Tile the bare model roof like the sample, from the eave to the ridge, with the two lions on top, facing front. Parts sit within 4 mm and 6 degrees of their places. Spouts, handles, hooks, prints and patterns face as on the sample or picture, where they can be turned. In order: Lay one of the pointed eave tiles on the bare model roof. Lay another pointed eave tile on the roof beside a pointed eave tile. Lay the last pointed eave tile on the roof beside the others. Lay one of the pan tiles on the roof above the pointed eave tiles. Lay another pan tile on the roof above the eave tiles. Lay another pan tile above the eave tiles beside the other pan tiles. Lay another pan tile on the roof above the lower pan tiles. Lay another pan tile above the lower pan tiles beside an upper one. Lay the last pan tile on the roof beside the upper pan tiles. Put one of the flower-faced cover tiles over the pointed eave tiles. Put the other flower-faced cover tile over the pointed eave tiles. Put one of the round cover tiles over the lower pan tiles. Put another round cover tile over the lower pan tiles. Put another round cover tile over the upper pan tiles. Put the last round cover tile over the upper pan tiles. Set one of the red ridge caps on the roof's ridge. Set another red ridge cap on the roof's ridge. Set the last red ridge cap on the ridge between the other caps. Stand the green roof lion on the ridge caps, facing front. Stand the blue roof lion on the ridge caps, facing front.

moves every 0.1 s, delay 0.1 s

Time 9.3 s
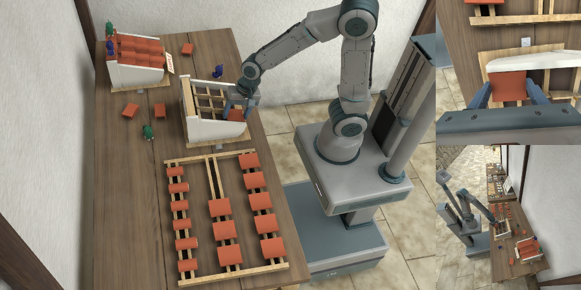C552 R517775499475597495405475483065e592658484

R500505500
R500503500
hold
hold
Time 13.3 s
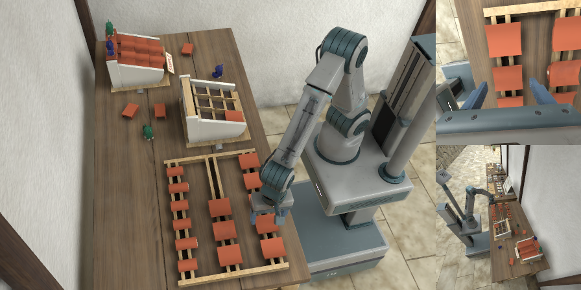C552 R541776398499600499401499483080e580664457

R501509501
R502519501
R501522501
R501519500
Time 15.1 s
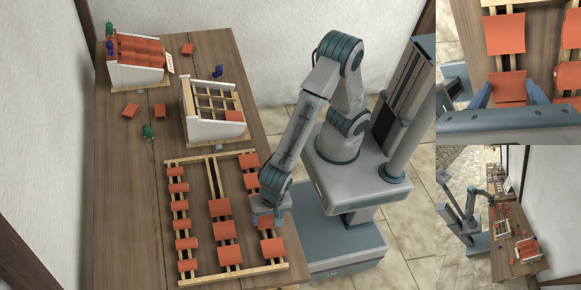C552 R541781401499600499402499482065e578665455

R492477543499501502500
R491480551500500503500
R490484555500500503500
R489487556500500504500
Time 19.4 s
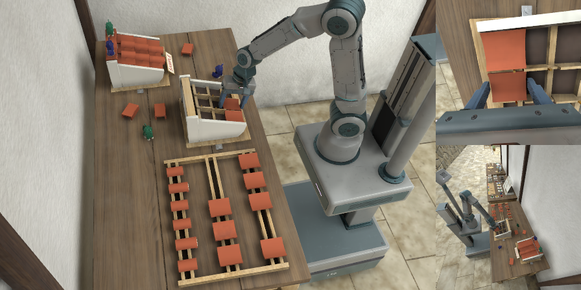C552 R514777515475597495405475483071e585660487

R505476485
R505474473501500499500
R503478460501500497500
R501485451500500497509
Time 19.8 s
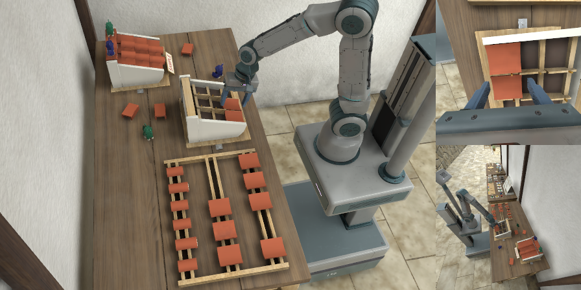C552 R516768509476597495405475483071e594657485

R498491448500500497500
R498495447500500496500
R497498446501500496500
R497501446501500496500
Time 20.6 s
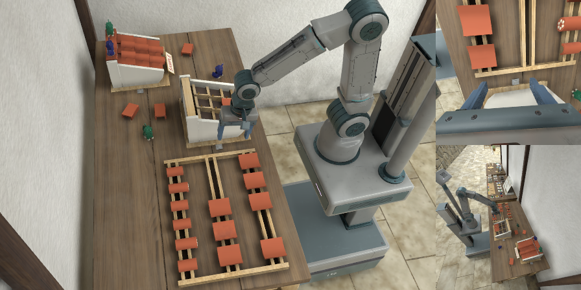C552 R515764464486599497403485483080e595657478

R495506447500500497500
R495506447500500497500
R495507447500500497500
R495508447500500497500
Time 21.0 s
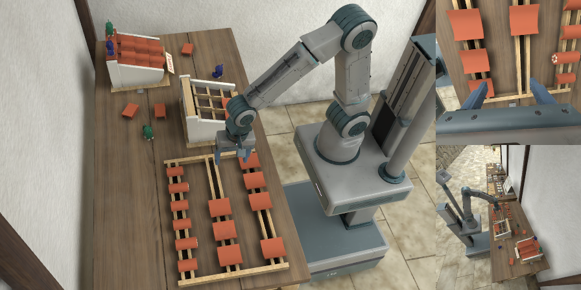C552 R513766438491600498402491483080e584661469

R495509447500500497500e473512480
R495510447500500497500
R495511448500500497500
R495512448500499497500
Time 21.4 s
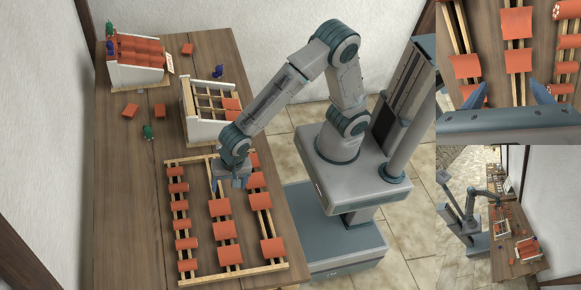C552 R511770418495600498402495483080e575665462

R495512454500499497500
R496512462
R497511472
R498510481
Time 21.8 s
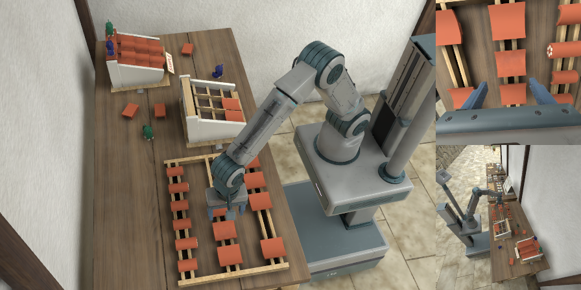C552 R510775399500600499402499482080e566672451

R498508490
R499505495
R500502499
hold
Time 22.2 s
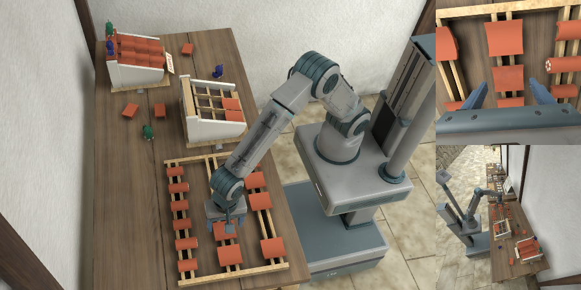C552 R509778393499600499402499482080e564675447

hold
hold
R500500500500500499500
R500502500
R500508500
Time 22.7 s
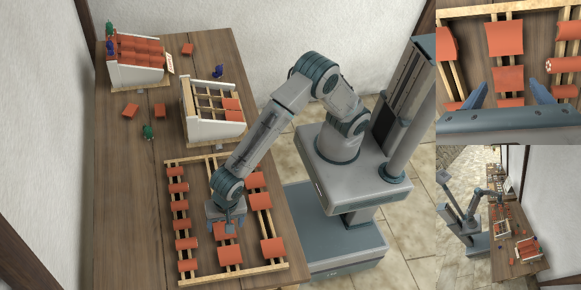C552 R509778393500600499402499482080e564675447

R501514499500501500500
R500516499
R500515500
R500510500
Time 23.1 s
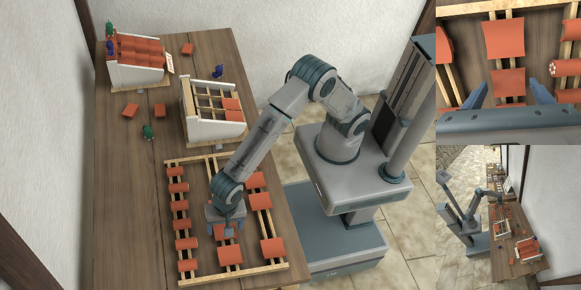C552 R509784393500600499401500483080e561678445

R500505500
R500501500
hold
R500500500500500500474
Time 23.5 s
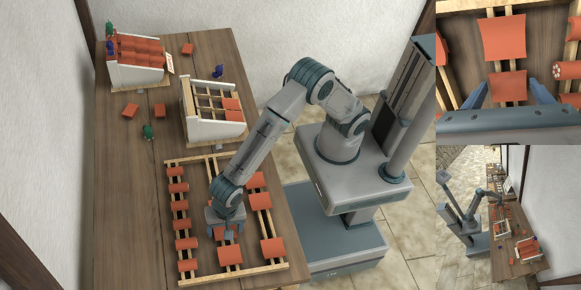C552 R509786393500600499401500483080e561678444

hold
hold
hold
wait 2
R500491503
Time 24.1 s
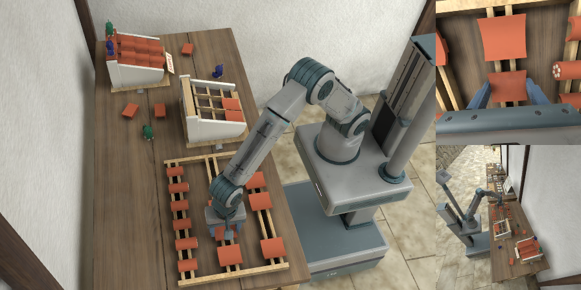C552 R509786393500600499401500483065e561678444

R501482508
R502476520
R502475532500500501500
R503476543500500502500
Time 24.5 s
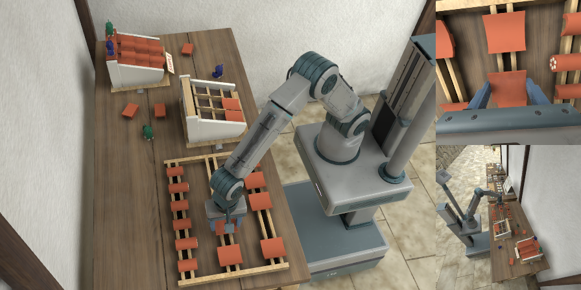C552 R510779398500600499401500483065e566672451

R504479550500500502500
R503483554500500502500
R503486555500500503500
R503487555500500503500
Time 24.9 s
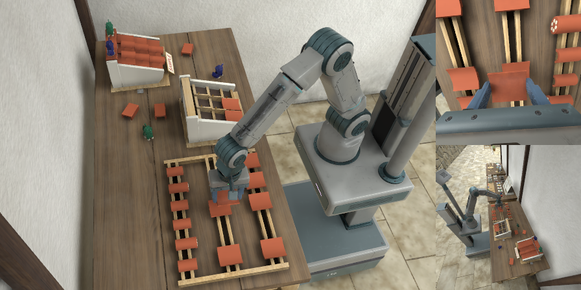C552 R510771417497600498402496483065e573666460

R504488555500500503500
R503490556500500503500
R504491556500500503500
R504492556500500502500
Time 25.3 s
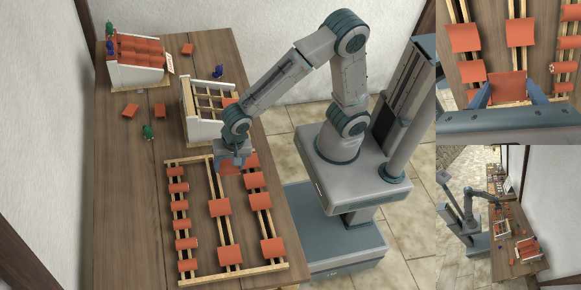C552 R511766440491600497402491483065e584660471

R503493556500500503500
R503494556500500503500
R503495555499500503500
R503496556499500503500
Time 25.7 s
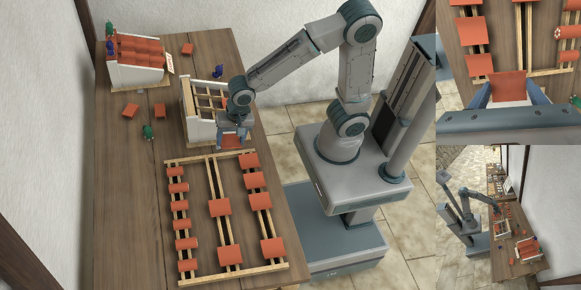C552 R513764464487599497402487483065e593658478

R502496556500500503500
R503497556500500503500
R502499556500500503500
R502500557500501503500
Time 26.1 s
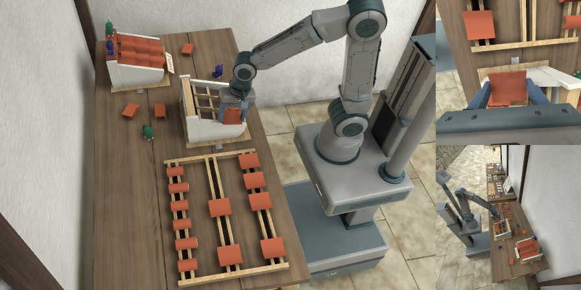C552 R514762488483598496403482483065e597657482

R501501556500501503500
R501504556500500503500
R500508555
R499511548500500502500
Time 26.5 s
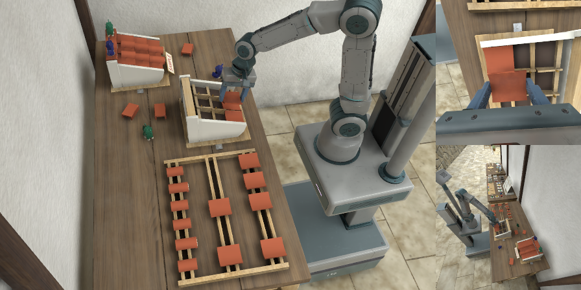C552 R514763515478597495404477484065e592658487

R498514539500500502500
R498515526
R497516515
R497512506
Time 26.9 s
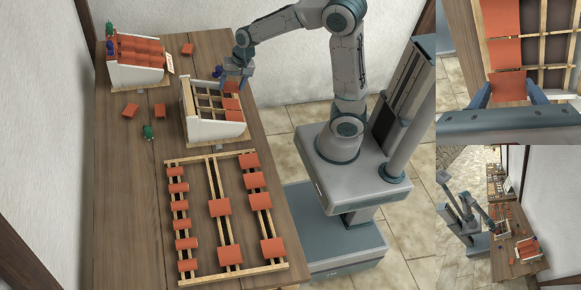C552 R513769530476597495404475484065e583660491

R498507502
R499503500
R500501499
hold
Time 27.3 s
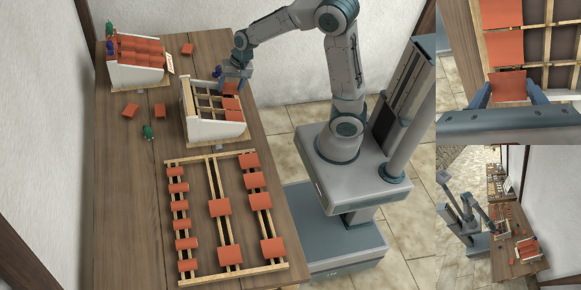C552 R512772531476597495404475483065e581661492

hold
R498503500500500501500
R497507500
R497508500
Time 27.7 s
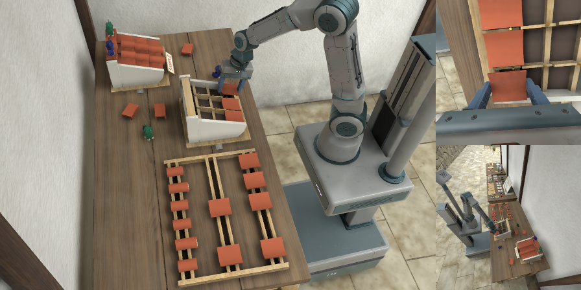C552 R512773531475597495405475483065e581661492

R498507500
R499506500
R500506500
hold
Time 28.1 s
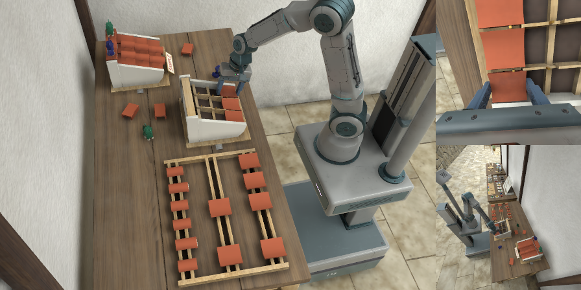C552 R511776531475597495405475483065e578662493

hold
R500500500
hold
R500500500500500500510
R500500500500500500506
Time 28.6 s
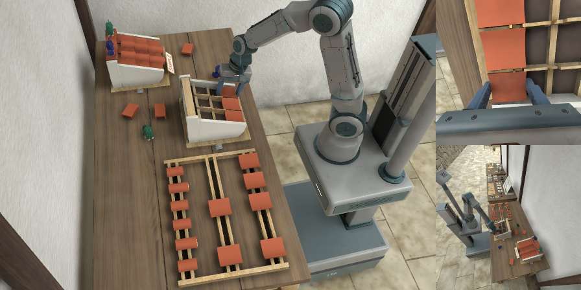C552 R511777531475597495405475483065e578662493

hold
hold
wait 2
R503491498
R506483495
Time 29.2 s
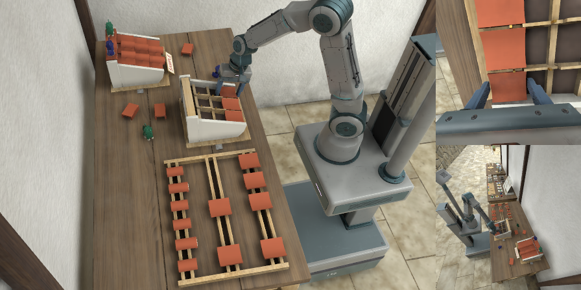C552 R511777531475597495405475483071e578662493

R510477484500500499500
R512477473500500497500
R514481460501500496500
R514487452501500495509
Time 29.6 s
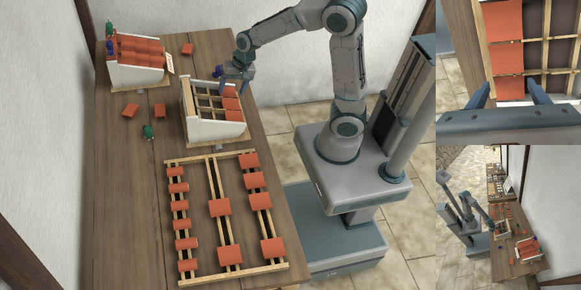C552 R515768524477597495404476484071e588659489

R513492448500499495500
R512497448500499495500
R513501447501500494500
R512503447501500494500
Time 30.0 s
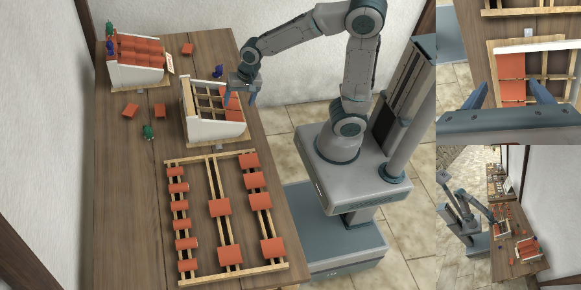C552 R521765500484599497403484483080e601657483

R511505447500500495500
R511507447500500495500
R510510447501500495500
R510513449501500494500
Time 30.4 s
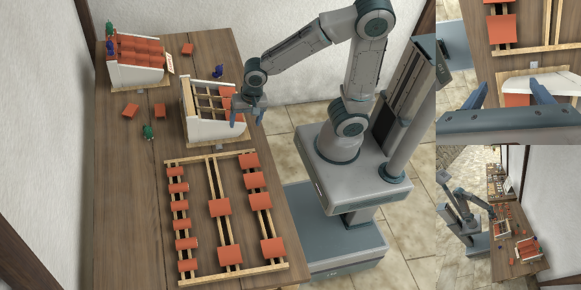C552 R526767481491600498402491482080e602656481

R509516456500500495500
R507517464499500497500
R504517476499500498500
R502516485
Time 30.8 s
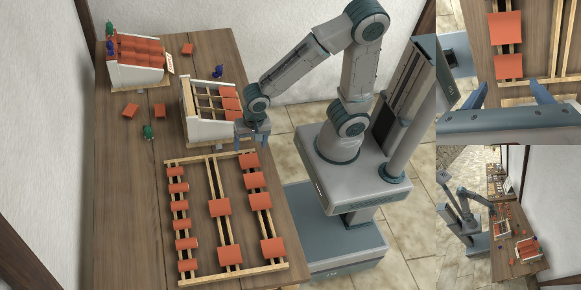C552 R530774460498600499402498482080e594658477

R501511493
R501507498500500500500
R500503500
hold
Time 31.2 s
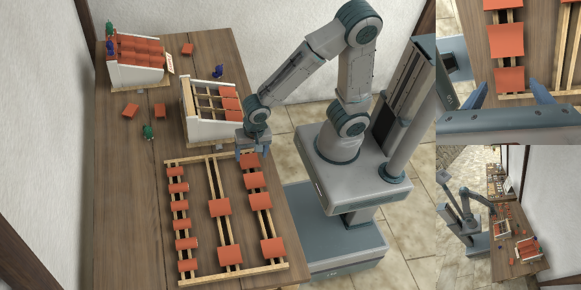C552 R531778457499600499402499482080e591658476

hold
hold
R499507501
R498514501
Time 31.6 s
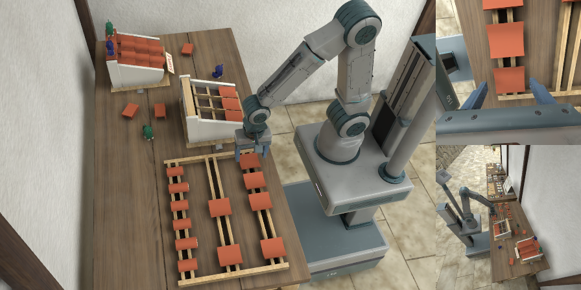C552 R530779457499600499402499482080e591658476

R498516501
R500514501
R501509501
R500505500
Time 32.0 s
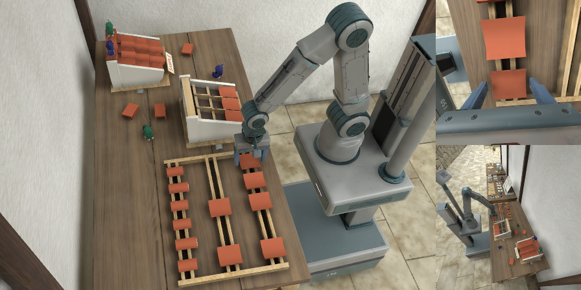C552 R530785458499600499402499482080e585660474

hold
hold
R500500500500500500474
hold
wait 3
